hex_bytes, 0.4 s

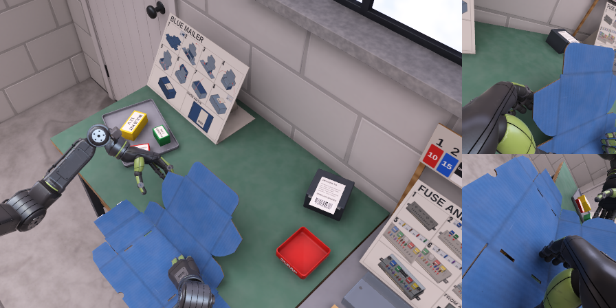R -115 1146 485, 23 95 22, -64 -2 77, 85, tips 10 -2 124, 18 99 125, 4 98 125, -12 99 122, -27 97 106. L -218 1051 748, 37 55 -75, -82 -19 -54, 78, tips 15 -1 124, 21 -93 125, 4 -93 125, -12 -94 122, -27 -92 108. Base. Camera 2012, 0 77 64, 100 0 0

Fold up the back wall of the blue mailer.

7F18037FC82BA958041A5800800800800800800800800800800800800800800800679A6B7B691668788B36A8008008007FC81080180080E8008008008007FD813807800800800
